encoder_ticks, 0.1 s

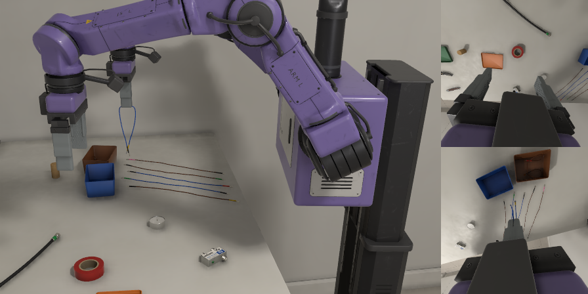R joints 130 42 57 88 -27 -108 70, 540 -249 238, -1 -2 -100, 1 -100 2, 1. L joints 151 1 6 76 23 -90 32, 566 218 282, 0 0 -100, 0 -100 0, 94. Torso joints 712. Base. Camera 309 1093 652, -2 -93 -38, -100 2 2
3527,2531,2698,3047,1737,816,2849,1,3767,2058,2112,2911,2308,1026,2412,94,712,0,0,2048

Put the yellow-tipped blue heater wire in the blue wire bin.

3465,2412,2730,2918,1751,835,2781,0,3766,2058,2112,2911,2308,1025,2412,94,712,0,0,2048
